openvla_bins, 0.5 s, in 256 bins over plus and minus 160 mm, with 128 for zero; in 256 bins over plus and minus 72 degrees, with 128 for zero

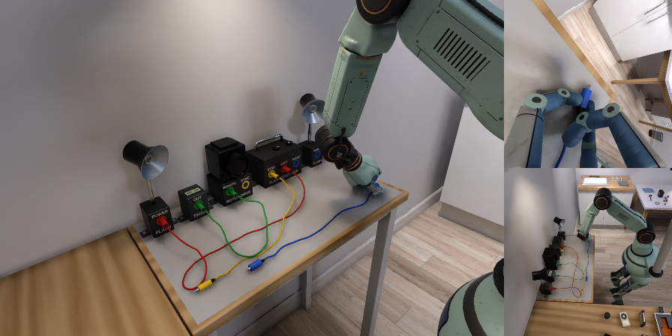R 367 54 898, 67 46 58, 68 -7 -73, 15, tips 0 -18 137, -18 -10 95, -6 6 147. Base. Camera 494, -6 -89 -46

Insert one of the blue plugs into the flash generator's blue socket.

118 100 118 129 122 124 1 128 128 128 128 128 128 128 128 128 128 128 128
